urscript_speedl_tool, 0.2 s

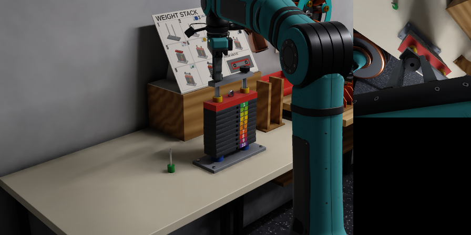R 114 416 1469, -1 100 0, -8 0 100, 33. Camera 719, -1 35 94, 100 3 0

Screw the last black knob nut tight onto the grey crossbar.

speedl(in_tool([-0.001, 0.002, 0.000, -0.01, -0.03, 0.80]), a=5)
rq_move(255)
